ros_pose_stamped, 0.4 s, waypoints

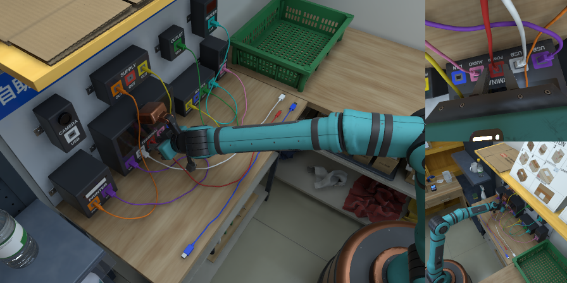R 998 70 55, 80 -13 -59, 17 99 0, 30. Camera 550 616 906, 26 -57 -78, -91 -42 0
pose: {position: {x: 0.9979, y: 0.0700, z: 0.0547}, orientation: {x: 0.076, y: 0.888, z: -0.036, w: 0.451}}
gripper: {position: 0.0296}

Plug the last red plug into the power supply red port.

pose: {position: {x: 0.9343, y: 0.0799, z: 0.0846}, orientation: {x: 0.093, y: 0.888, z: -0.041, w: 0.449}}
